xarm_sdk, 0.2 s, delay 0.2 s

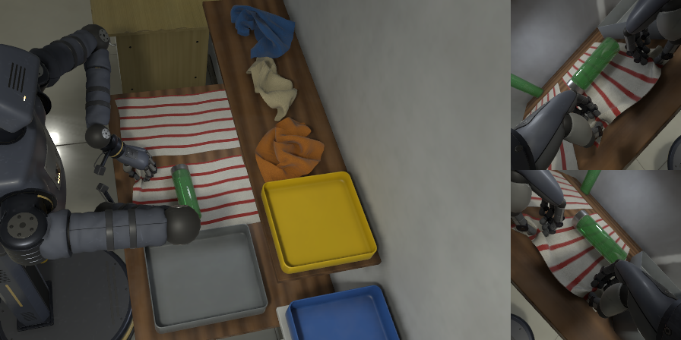R 336 -40 873, 5 1 -100, 96 26 5, 14, tips 16 39 120, 21 65 124, 4 70 124, -13 71 122, -27 74 110. L 334 138 873, 4 -1 -100, -96 26 -4, 13, tips 17 -40 120, 21 -65 124, 4 -71 124, -13 -71 122, -27 -73 109. Base. Camera 297 -816 2424, 23 50 -84, 97 -23 12
right.set_servo_cartesian([336.3, -39.9, 873.3, 177.2, -0.1, 105.3])
right.set_gripper_position(124)
right.move_thumb(16.4, 38.8, 120.0)
right.move_index(21.0, 65.2, 123.7)
right.move_middle(3.9, 70.5, 123.8)
right.move_ring(-12.5, 71.4, 122.0)
right.move_little(-27.4, 73.8, 109.7)
left.set_servo_cartesian([333.5, 137.6, 872.7, -177.5, 0.4, -105.0])
left.set_gripper_position(116)
left.move_thumb(16.6, -39.7, 119.8)
left.move_index(20.9, -65.0, 123.6)
left.move_middle(4.0, -70.7, 124.1)
left.move_ring(-12.8, -71.2, 122.0)
left.move_little(-27.1, -73.3, 109.4)
base.move(0.0, 0.0, 0.0)

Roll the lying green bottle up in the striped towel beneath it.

right.set_servo_cartesian([333.3, -40.6, 870.5, 177.2, 0.4, 104.8])
right.set_gripper_position(284)
right.move_thumb(14.8, 23.1, 124.7)
right.move_index(21.0, 70.0, 126.0)
right.move_middle(3.9, 69.6, 125.5)
right.move_ring(-12.5, 70.2, 122.0)
right.move_little(-27.4, 72.2, 108.7)
left.set_servo_cartesian([329.3, 139.3, 866.1, -177.0, 0.3, -105.0])
left.set_gripper_position(180)
left.move_thumb(15.5, -30.5, 122.9)
left.move_index(20.9, -65.8, 124.3)
left.move_middle(3.9, -67.6, 124.7)
left.move_ring(-12.7, -64.2, 122.0)
left.move_little(-27.1, -67.5, 109.5)
base.move(0.1, 0.0, 0.0)
